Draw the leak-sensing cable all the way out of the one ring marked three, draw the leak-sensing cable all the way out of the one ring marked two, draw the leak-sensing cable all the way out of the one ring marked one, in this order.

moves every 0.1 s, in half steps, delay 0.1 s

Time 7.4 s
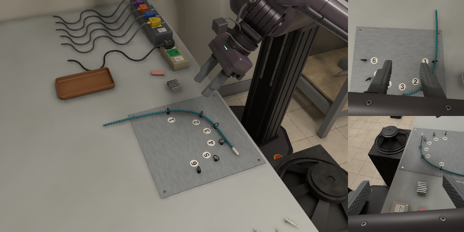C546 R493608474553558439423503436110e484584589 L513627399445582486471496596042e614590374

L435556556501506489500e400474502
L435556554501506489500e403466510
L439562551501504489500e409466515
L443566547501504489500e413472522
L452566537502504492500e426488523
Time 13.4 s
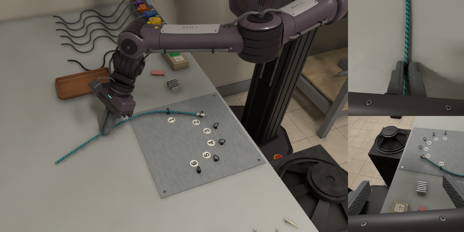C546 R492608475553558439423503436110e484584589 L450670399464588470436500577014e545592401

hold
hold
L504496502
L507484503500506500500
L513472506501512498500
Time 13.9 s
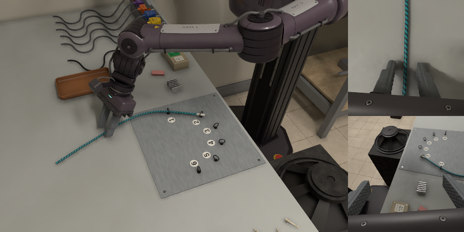C546 R492608475553558439423503436110e484584589 L450669399464588470437500577032e545592401

L530464516501520498500
L549464527501526498500
L567470535501530498500
L579478543503534497500
L585490546504536495500e558488456
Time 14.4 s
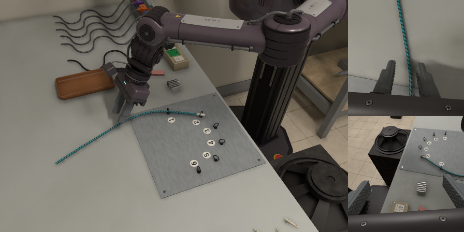C546 R492608475553558439423503436110e484584589 L461661406459589479456501590032e555587391

L585498546502536496500
L576506541502534496500
L565510536502528496500
L549510527502520496500
L534508518501514498500
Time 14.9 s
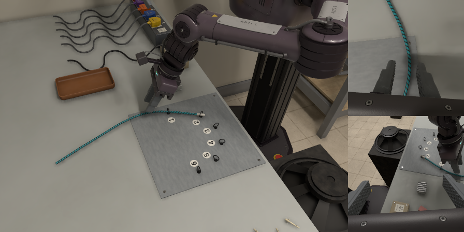C546 R492608475553558439423503436110e484584589 L481661417458590493485500599032e570585381

L517504510
L507500503
hold
hold
L502508501500504500500
L501520503
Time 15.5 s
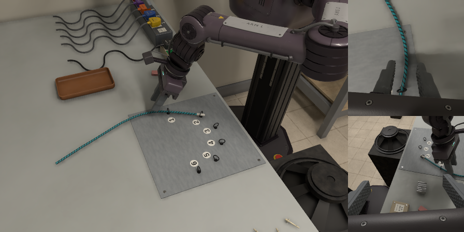C546 R492608475553558439423503436110e484584589 L484662419458591495489500599032e573586380

L501526503500504500500
L504528502500506500500
L504524500
L503516499
hold
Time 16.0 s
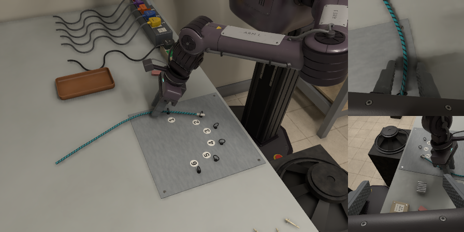C546 R492608475553558439423503436110e484584589 L484669419458591497493500600032e573589380

hold
L502498501500500500468
hold
hold
hold
hold
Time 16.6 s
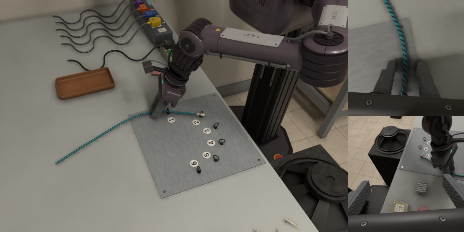C546 R492608475553558439423503436110e484584589 L484670419458591497493500600029e573590380

hold
hold
hold
hold
hold
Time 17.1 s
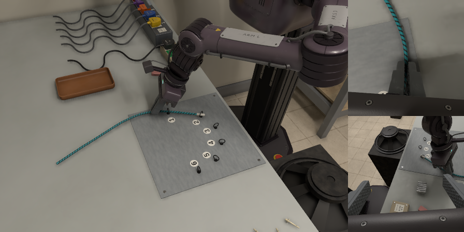C546 R492608475553558439423503436110e484584589 L484670419458591497493500600005e573590380

hold
L494498499502496501500
L486498498502492501500
L476498495499490502500
L468496492499486502500
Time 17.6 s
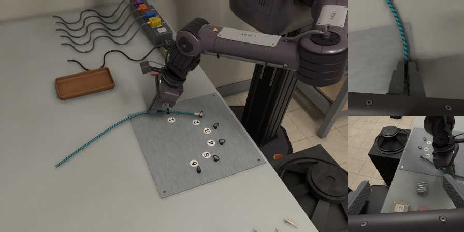C546 R492608475553558439423503436110e484584589 L482670419458591496489500599005e571590381

L462494487499482502500
L457492483499478502500
L450494475498476504500
L444496470498474504500
L444496463498472504500
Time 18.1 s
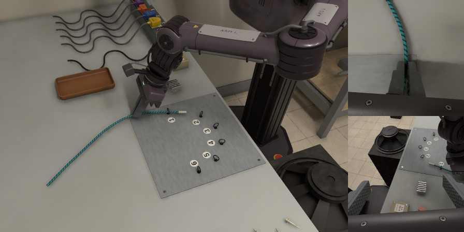C546 R492608475553558439423503436110e484584589 L469669414458590487470500595005e562590386

L446496460498474504500e456496533
L450500460498476504500
L453500459498478504500
L464504464499484502500
L472504470499488502500
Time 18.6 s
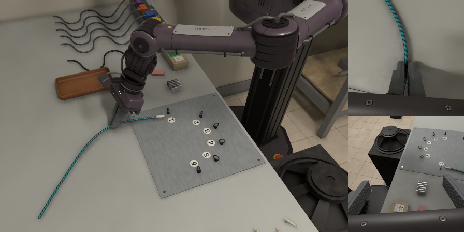C546 R492608475553558439423503436110e484584589 L454669403460589477449500586005e551591395

L480502477499490502500
L487498485499494502500
L494496493
L502498496
hold
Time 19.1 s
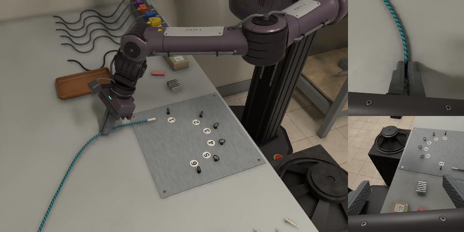C546 R492608475553558439423503436110e484584589 L449670399461588474444500583005e547592399

hold
L503498499500498500527
hold
hold
hold
